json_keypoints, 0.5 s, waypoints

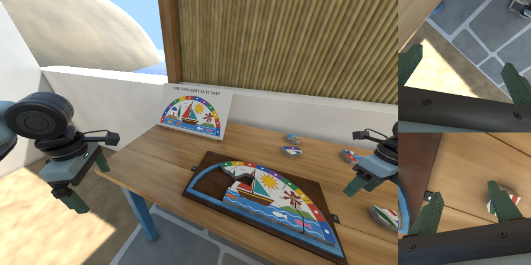R 491 -440 76, 0 0 -100, 29 -96 0, 62. L 426 298 111, 0 0 -100, -97 -22 0, 110. Base. Camera 229 6 424, 83 6 -55, 7 -100 0
{"right": {"points": [491.5, -440.6, 196.0, 479.4, -401.0, 76.1, 503.2, -479.6, 75.8]}, "left": {"points": [426.4, 298.1, 231.1, 363.1, 283.3, 111.1, 489.6, 312.4, 111.0]}, "base": [0.0, 0.0, 0.000]}

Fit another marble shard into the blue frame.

{"right": {"points": [487.9, -579.2, 196.6, 454.9, -555.5, 76.4, 520.9, -604.5, 76.7]}, "left": {"points": [426.6, 298.1, 231.0, 363.2, 283.4, 111.0, 489.8, 312.5, 110.9]}}
